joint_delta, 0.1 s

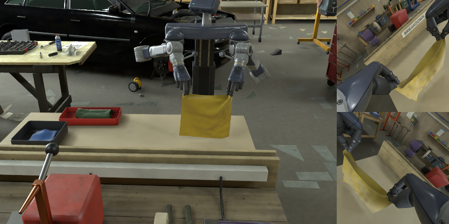R joints 32 97 -74 69 82 -71 22, 639 -131 1113, -2 7 -100, 95 30 0, 0, tips 13 41 125, 23 48 125, 4 51 125, -10 43 56, -22 42 51. L joints 15 77 -39 69 46 -91 17, 639 94 1110, -3 -10 -99, -96 28 0, 0, tips 14 -45 124, 26 -47 125, 6 -51 126, -10 -42 56, -22 -42 51. Torso joints 581. Base. Camera 2216 -143 1744, -90 -5 -43, -5 100 -1

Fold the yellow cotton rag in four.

R500500500500500500499500t505527488i497487495m501487492r500500500l500500500 L500500500499500500500501t503476488i494510495m498513493r500500500l501501501 B500556501
